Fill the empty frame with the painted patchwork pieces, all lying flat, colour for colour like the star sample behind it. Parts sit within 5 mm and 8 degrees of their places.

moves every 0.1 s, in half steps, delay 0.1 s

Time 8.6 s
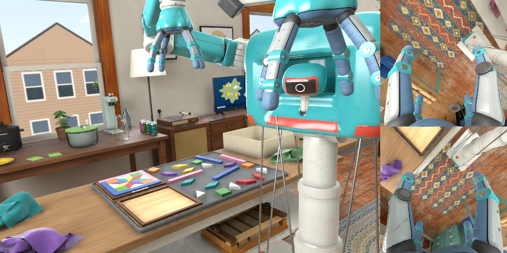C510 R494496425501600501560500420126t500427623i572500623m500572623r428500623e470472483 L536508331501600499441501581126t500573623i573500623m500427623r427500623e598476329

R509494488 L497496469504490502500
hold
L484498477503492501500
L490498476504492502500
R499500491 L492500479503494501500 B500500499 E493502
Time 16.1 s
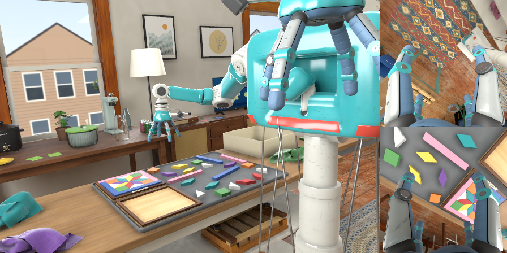C510 R466571580500600500410500457126t500427623i572500623m500572623r428500623e529529584 L538507329500600499440501580126t500573623i573500623m500427623r427500623e598476330

R491512492
hold
hold
hold
R497526497t500506500i494500500m500494500r506500500
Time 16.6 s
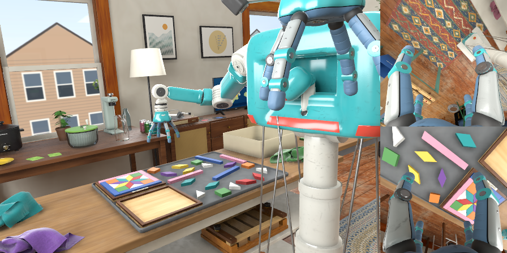C510 R465571579500600500410500457126t500427623i572500623m500572623r428500623e528529584 L538507329500600499440501580126t500573623i573500623m500427623r427500623e598476330

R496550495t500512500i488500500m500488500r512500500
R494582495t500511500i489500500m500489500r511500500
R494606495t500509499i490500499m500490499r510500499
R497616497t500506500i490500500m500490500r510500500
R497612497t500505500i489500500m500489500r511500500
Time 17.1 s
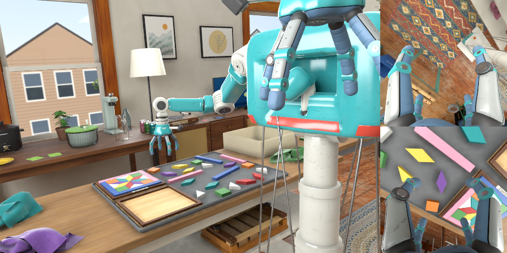C510 R465589579500600500410500457104t500441623i558500623m500558623r442500623e529535581 L538507329500600499440501580126t500573623i573500623m500427623r427500623e598476330

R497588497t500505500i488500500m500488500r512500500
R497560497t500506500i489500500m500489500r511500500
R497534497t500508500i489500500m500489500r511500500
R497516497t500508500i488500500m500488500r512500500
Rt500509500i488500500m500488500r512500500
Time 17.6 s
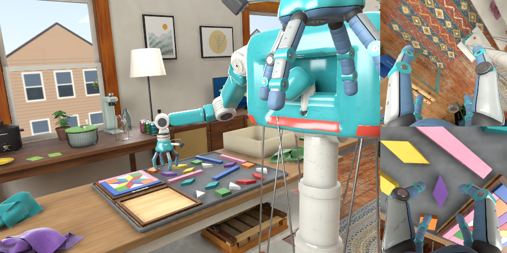C510 R465606579500600500410500457079t500450623i542500623m500542623r458500623e529542575 L538507329500600499440501580126t500573623i573500623m500427623r427500623e598476330

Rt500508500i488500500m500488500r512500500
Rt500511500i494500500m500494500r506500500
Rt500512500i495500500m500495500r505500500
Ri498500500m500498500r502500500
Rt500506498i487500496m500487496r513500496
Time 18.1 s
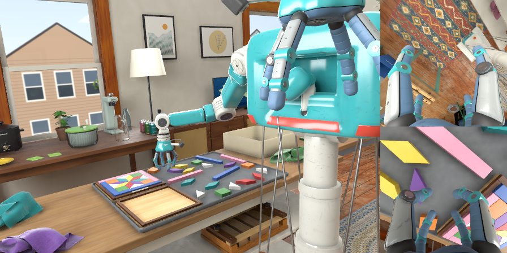C510 R465606579500600500410500457051t500466623i530500623m500530623r470500623e529542575 L538507329500600499440501580126t500573623i573500623m500427623r427500623e598476330

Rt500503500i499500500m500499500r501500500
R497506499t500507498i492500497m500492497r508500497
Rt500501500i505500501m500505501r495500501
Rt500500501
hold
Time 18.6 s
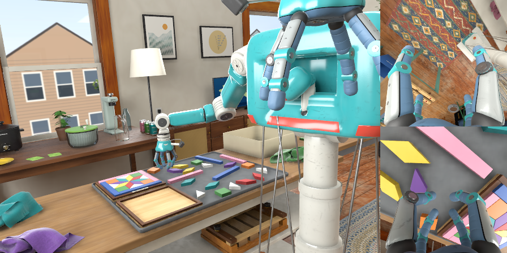C510 R465605579500600500410500457039t500472622i525500622m500525622r475500622e529542575 L538507329500600499440501580126t500573623i573500623m500427623r427500623e598476330

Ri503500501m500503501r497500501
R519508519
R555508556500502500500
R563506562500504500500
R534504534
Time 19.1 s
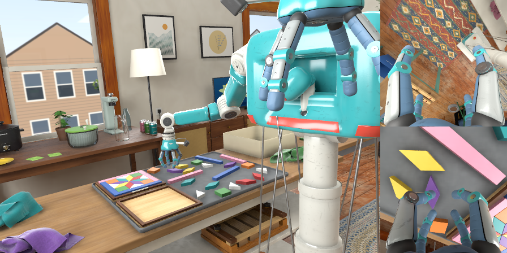C510 R473606587500600500409500458045t500471624i529500623m500529623r471500623e535541578 L537507329500600499440501580126t500573623i573500623m500427623r427500623e598476330

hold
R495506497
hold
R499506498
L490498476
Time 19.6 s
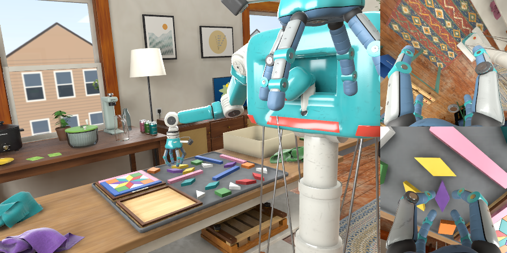C510 R475605590500600500409500459045t500471624i529500623m500529623r471500623e539539580 L538507330500600499440501580126t500573623i573500623m500427623r427500623e598476330

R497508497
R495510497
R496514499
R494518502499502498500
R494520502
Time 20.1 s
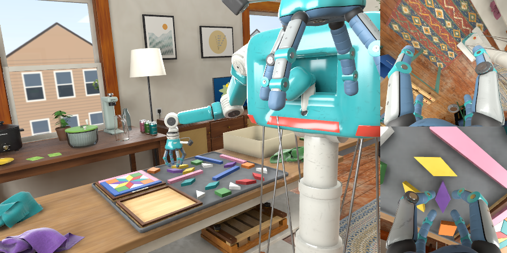C510 R475607590500600500409500459045t500471624i529500623m500529623r471500623e539539579 L538507329500600499440501580126t500573623i573500623m500427623r427500623e598476330

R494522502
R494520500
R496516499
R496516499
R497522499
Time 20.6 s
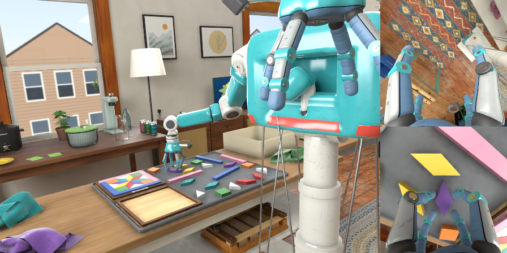C510 R474610591500600500408500460045t500471624i529500623m500529623r471500623e537541578 L538507329500600499440501580126t500573623i573500623m500427623r427500623e598476330

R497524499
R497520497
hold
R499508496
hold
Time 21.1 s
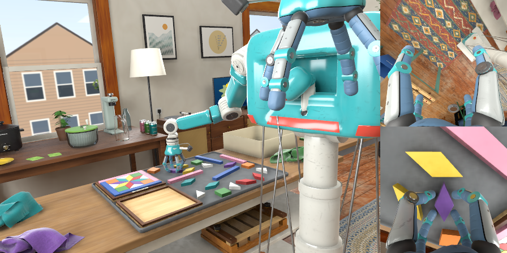C510 R474614591500600500408500460045t500471624i529500623m500529623r471500623e536542577 L538507329500600499440501580126t500573623i573500623m500427623r427500623e598476330

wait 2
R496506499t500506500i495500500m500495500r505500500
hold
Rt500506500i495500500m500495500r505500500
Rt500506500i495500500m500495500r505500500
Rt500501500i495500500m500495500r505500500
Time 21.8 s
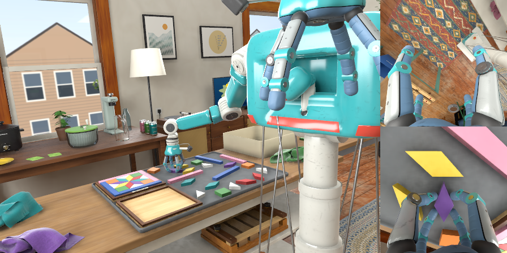C510 R474614591500600500408500460036t500476624i525500623m500525623r475500623e536542577 L538507329500600499440501580126t500573623i573500623m500427623r427500623e598476330

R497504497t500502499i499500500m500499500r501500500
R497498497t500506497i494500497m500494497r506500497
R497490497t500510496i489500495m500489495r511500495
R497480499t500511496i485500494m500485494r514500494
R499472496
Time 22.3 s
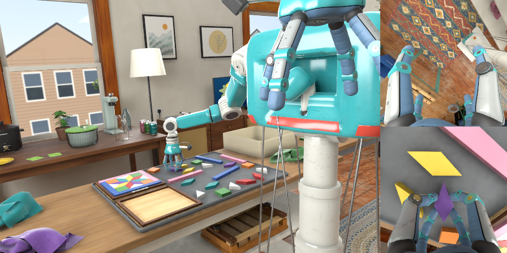C510 R474612591500600500408500460032t500478623i523500623m500523623r477500623e536541577 L538507329500600499440501580126t500573623i573500623m500427623r427500623e598476330

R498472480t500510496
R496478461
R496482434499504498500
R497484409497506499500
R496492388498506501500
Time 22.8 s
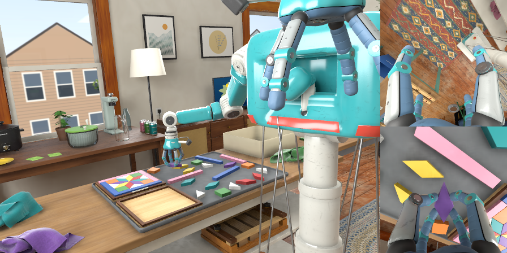C510 R474604581500600501408500462032t500478623i523500623m500523623r478500623e538540579 L538507329500600499440501580126t500573623i573500623m500427623r427500623e598476330

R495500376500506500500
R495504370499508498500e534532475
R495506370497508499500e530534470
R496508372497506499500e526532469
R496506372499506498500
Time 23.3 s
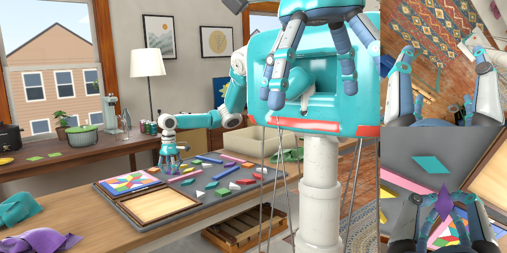C510 R473602548500600500405500468032t500478623i523500623m500523623r478500623e535550569 L537507329500600499440501580126t500573623i573500623m500427623r427500623e598476330

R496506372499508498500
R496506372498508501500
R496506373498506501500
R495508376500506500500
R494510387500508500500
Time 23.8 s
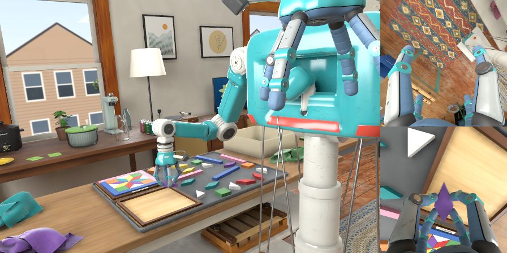C510 R473602513500600500404500474032t500478623i523500623m500523623r478500623e525560552 L538507329500600499439501580126t500573623i573500623m500427623r427500623e598476330

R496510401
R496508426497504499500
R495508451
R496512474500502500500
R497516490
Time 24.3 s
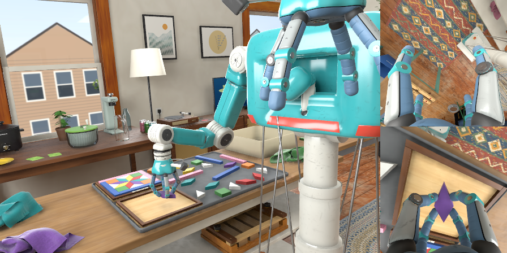C510 R472603493500600499402500478032t500478623i523500623m500523623r478500623e519564535 L538507329500600499439501580126t500573623i573500623m500427623r427500623e598476330

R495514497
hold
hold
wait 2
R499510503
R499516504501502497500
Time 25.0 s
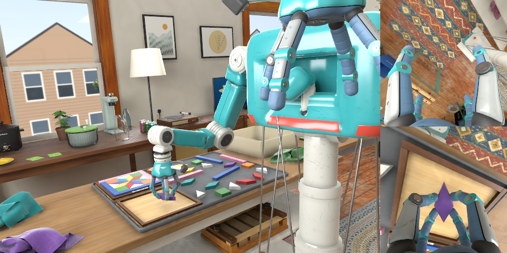C510 R472605493500600500402500478032t500478623i523500623m500523623r478500623e519564535 L538507329500600499440501580126t500573623i573500623m500427623r427500623e598476330

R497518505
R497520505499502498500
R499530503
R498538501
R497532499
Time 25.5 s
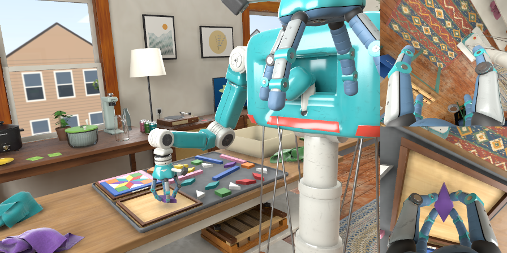C510 R473608494501600500402501480032t500478623i523500623m500523623r478500623e521565535 L538507329500600499440501580126t500573623i573500623m500427623r427500623e598476330

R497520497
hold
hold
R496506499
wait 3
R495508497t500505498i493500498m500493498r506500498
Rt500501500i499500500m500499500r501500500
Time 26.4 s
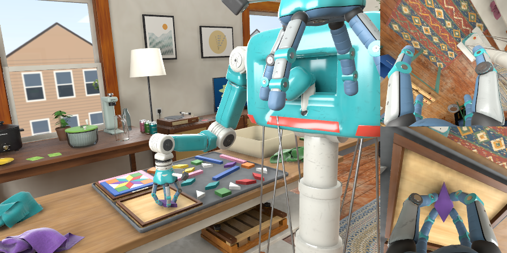C510 R473612494501600500402501480032t500478623i523500623m500523623r478500623e521565535 L538507329500600499440501580126t500573623i573500623m500427623r427500623e598476330

Rt500498500i501500500m500501500r498500500
R497508499t500497500i503500500m500503500r497500500
R497506499t500496499i504500499m500504499r496500499
R497502499t500494500i505500500m500505500r495500500
R495492497t500496500i503500500m500503500r497500500
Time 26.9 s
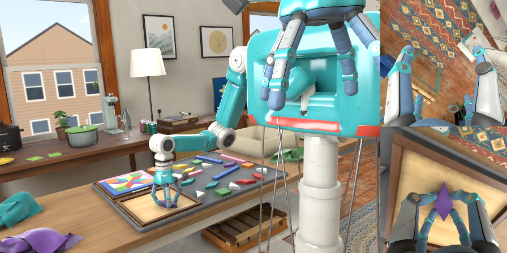C510 R473612494501600500402501480038t500475623i526500623m500526623r475500623e522565535 L538507329500600499440501580126t500573623i573500623m500427623r427500623e598476330

R496482499
R496474499r499500500
R496474501502502499500
R498486513500510500500
R501500531500518500500
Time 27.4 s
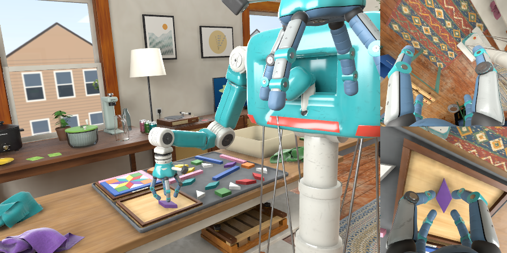C510 R473605495501600500402501480045t500471623i529500623m500529623r471500623e520564536 L538507329500600499440501580126t500573623i573500623m500427623r427500623e598476330

R508506558499532498500
R510506581500544500500
R515506600500554500500
R518506610500560500500
R517506616500564500500
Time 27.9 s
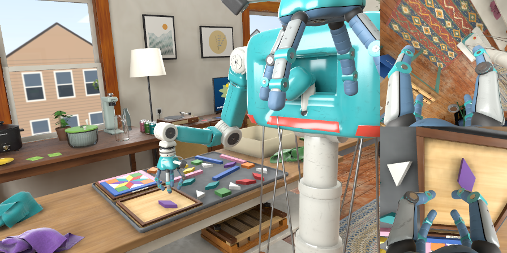C510 R476604512501600500401501513045t500471623i529500623m500529623r471500623e530565543 L538507329500600499440501580126t500573623i573500623m500427623r427500623e598476330

R517508616500564500500
R517508616500564500500
R517508616500564500500
R517506616500564500500
R519506615499564498500
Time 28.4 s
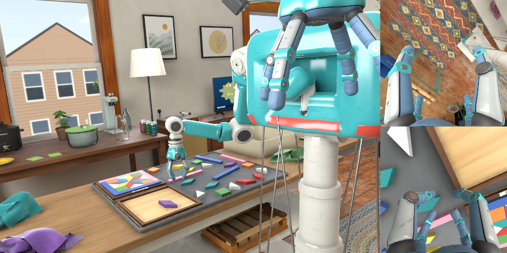C510 R482604545500600499426500567045t500471623i529500623m500529623r471500623e545563551 L538507329500600499440501580126t500573623i573500623m500427623r427500623e598476330

R519508615499562498500
R518508612502562499500
R515508602502558499500
R513510590500550500500
R508510567500536500500
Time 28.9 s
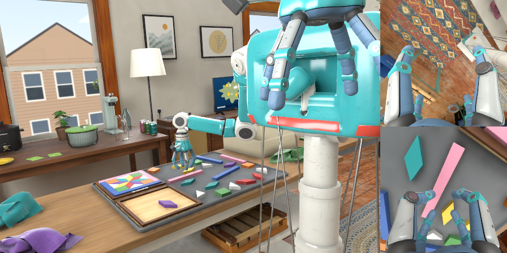C510 R487605576500600500476500597045t500471623i529500623m500529623r471500623e550561555 L538507329500600499440501580126t500573623i573500623m500427623r427500623e598476330

R504510541500522500500
R500508519500512500500
hold
hold
hold
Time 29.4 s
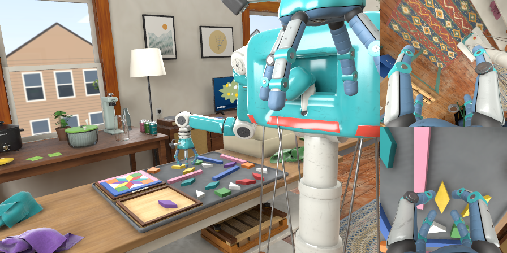C510 R489606587499600500496500600045t500471623i529500623m500529623r471500623e550560556 L538507329500600499440501580126t500573623i573500623m500427623r427500623e598476330

R497506497499500498500
hold
R499508498
R502510499
R504514499500502500500
R504518499
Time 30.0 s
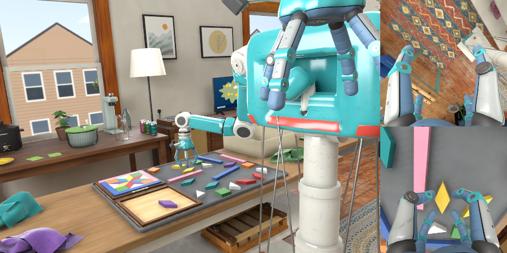C510 R489606587500600500496500600045t500471623i529500623m500529623r471500623e550560556 L538507329500600499440501580126t500573623i573500623m500427623r427500623e598476330

R504520501499502498500
R504520501499502498500
R502516499
R500514500499502498500
R499518498
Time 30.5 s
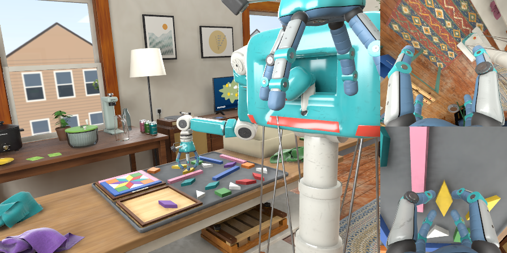C510 R491610587500600500498500600045t500471623i529500623m500529623r471500623e551560555 L538507329500600499440501580126t500573623i573500623m500427623r427500623e598476330

R497522497500500500500
R497520497
R499516498
hold
R497506497
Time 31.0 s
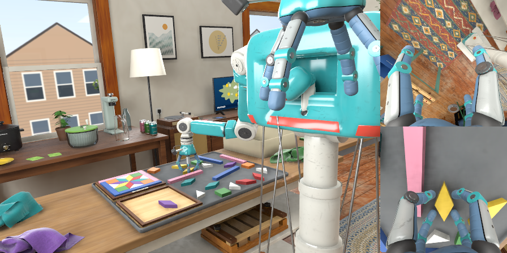C510 R491614587500600500499500600045t500471623i529500623m500529623r471500623e551561554 L538507329500600499440501580126t500573623i573500623m500427623r427500623e598476330

hold
hold
R497504499
hold
hold
R497502499
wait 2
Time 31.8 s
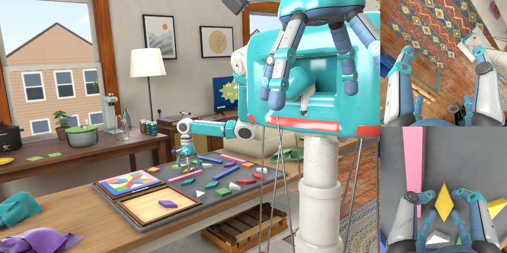C510 R491614587500600500499500600045t500471623i529500623m500529623r471500623e551561554 L538507329500600499440501580126t500573623i573500623m500427623r427500623e598476330

hold
R499506498t500506500i495500500m500495500r504500500
R498506501
Rt500506500i495500500m500495500r504500500
R497504499t500506500i495500500m500495500r504500500
Rt500501500i499500500m500495500r504500501
Rm500499499r504500500
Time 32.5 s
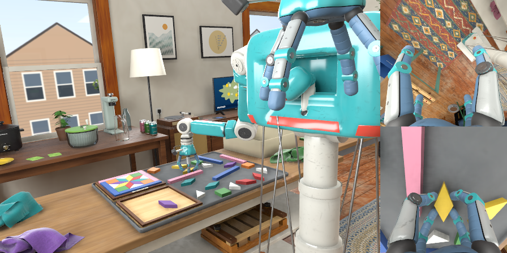C510 R491614588500600500499500600034t500477624i524500624m500524624r475500623e551561554 L538507329500600499440501580126t500573623i573500623m500427623r427500623e598476330

R499498496t500504498i496500498m500497498r502500499
R497490497t500509497i490500497m500492497r506500497
R497478499t500510496i488500495m500489496r509500496
R497470497i489500496
R492474482i489500496m500489496
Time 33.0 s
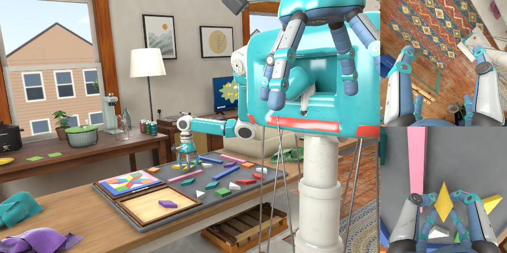C510 R491610588500600500499500600032t500478623i523500623m500523623r477500623e551561555 L538507329500600499440501580126t500573623i573500623m500427623r427500623e598476330

R484482463
R475484434499496498500t500509497r509500497
R466484410499494498500i488500496m500488496
R460492391499494498500
R456502380498494501500t500510496r510500496
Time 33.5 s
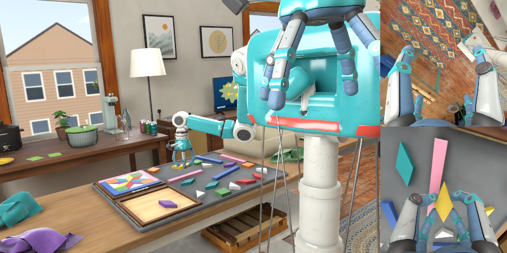C510 R486603572500600501496500600032t500478624i523500623m500523623r477500623e549563551 L538507329500600499440501580126t500573623i573500623m500427623r427500623e598476330

R452506374498494501500i488500495
R452504374499492498500i487500495m500488495r511500496
R453504376499492498500m500487495
R455506376498494501500
R454506374498494501500t500511496
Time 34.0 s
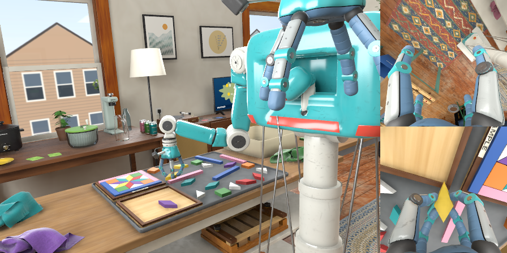C510 R474603539500600500489500599032t500478624i523500623m500523623r477500623e538568536 L538507329500600499440501580126t500573623i573500623m500427623r427500623e598476330

R452506374500494500500
R453506376500494500500
R454506378497494499500
R457510388497494499500
R461516401500494500500
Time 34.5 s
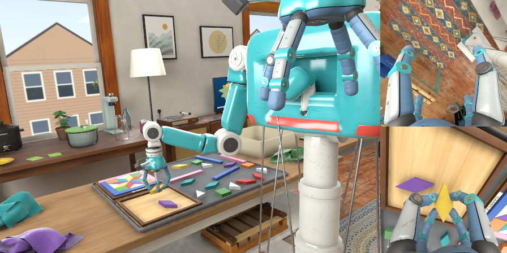C510 R462603506501600500483500599031t500478624i523500623m500523623r477500623e525568518 L538507329500600499439501580126t500573623i573500623m500427623r427500623e598476330

R470518425500496500500
R478518450
R486518475498498501500
R493516490
R495514497
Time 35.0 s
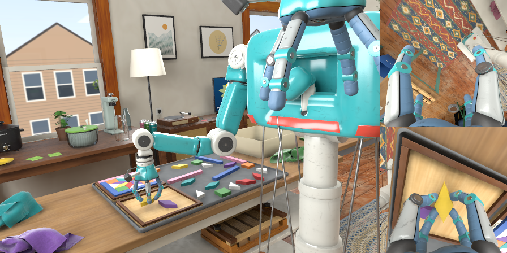C510 R457607491500600500480500598031t500478624i523500623m500523623r477500623e518566508 L538507329500600499439501580126t500573623i573500623m500427623r427500623e598476330

hold
hold
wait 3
R493508498
hold
hold
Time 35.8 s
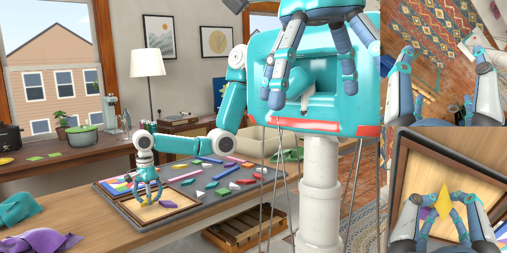C510 R457608492500600500480500598031t500478624i523500623m500523623r477500623e519566508 L538507329500600499440501580126t500573623i573500623m500427623r427500623e598476330

hold
R494510495
R496516495500498500500
R496518495
R497518497498498501500
R495520497
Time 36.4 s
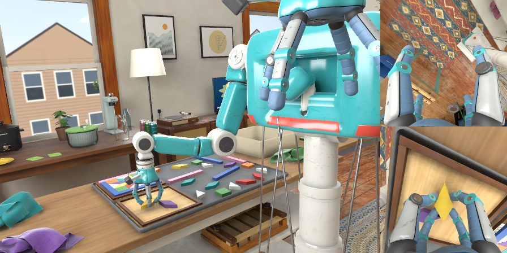C510 R457609491500600500479500598031t500478624i523500623m500523623r477500623e519566508 L538507329500600499440501580126t500573623i573500623m500427623r427500623e598476330

R495524497
R495520497
R495514497
R495510497
hold
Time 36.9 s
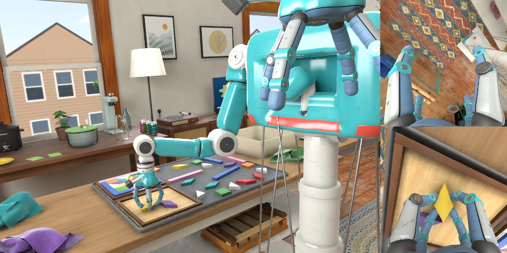C510 R457612491500600499479501598031t500478624i523500623m500523623r477500623e520566508 L538507329500600499440501580126t500573623i573500623m500427623r427500623e598476330

hold
Ri486500494m501487495r512500495
Rt500508497i490500496m501490497r509500497
R493508498t500503499i496500499m500497499r503500499
R493510498t500499500i501500500m500501500r499500500
Rt500498500i502500500m500502500r498500500
Rt500497500i503500500m500503500r497500500
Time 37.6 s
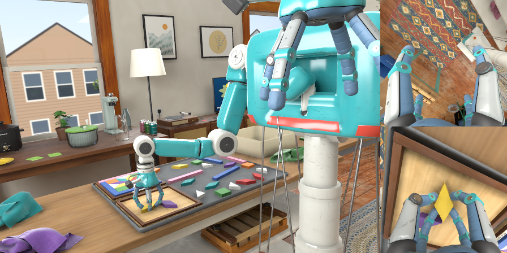C510 R457613491500600499479501598034t500477624i524500624m500524624r476500623e520566508 L538507329500600499440501580126t500573623i573500623m500427623r427500623e598476330

R495506497t500496500i504500500m500504500r496500500
R495502497t500494499i505500499m500505499r494500500
R495492497t500496499i503500499m500503499r497500500
R495484497m500501500e538514528
R495478497
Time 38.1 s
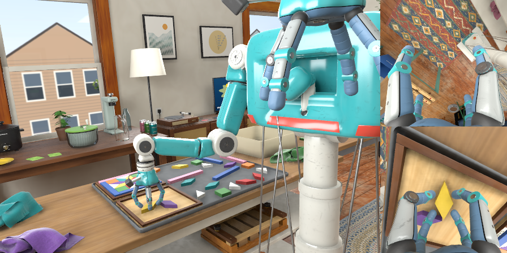C510 R457610491500600499479501598045t500471623i529500623m500529623r471500623e519566508 L538507329500600499440501580126t500573623i573500623m500427623r427500623e598476330

R498476501
R509484508500502500500
R525496519502504499500
R549504537501506497500
R571504553499510498500
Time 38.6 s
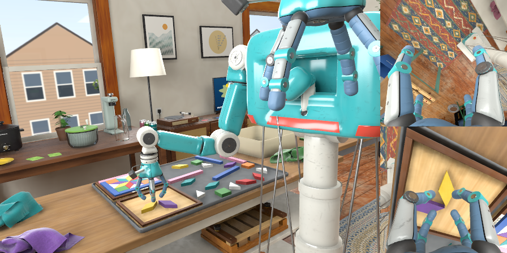C510 R462605494499600500481500598045t500471623i529500623m500529623r471500623e522567510 L538507329500600499440501580126t500573623i573500623m500427623r427500623e598476330

R588504567500512500500
R599506574500512500500e652510564
R601506575500514500500e658496564
R601506575499514498500
R601506575499512498500
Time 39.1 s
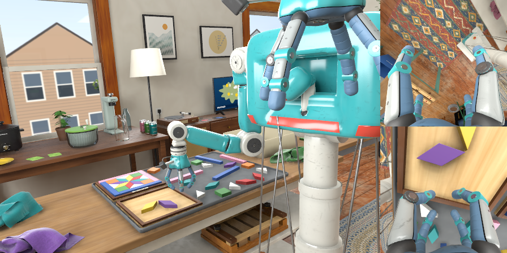C510 R488605514499600500492500600045t500471623i529500623m500529623r471500623e547571520 L538507329500600499440501580126t500573623i573500623m500427623r427500623e598476330

R601508575500512500500
R593510569500512500500e656444550
R579514559500512500500e639436555
R557520543499508498500e614440536
R536520527499504498500e588450514
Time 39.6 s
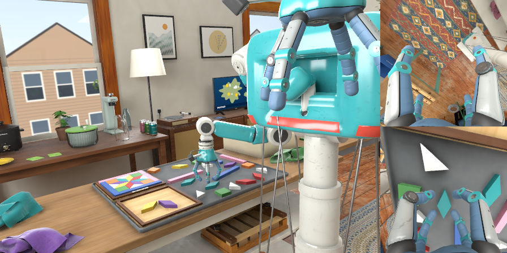C510 R513606533499600500503500600045t500471623i529500623m500529623r471500623e577563530 L538507329500600499440501580126t500573623i573500623m500427623r427500623e598476330

R516516512e568460508
R505510503
R499508498
hold
hold
hold
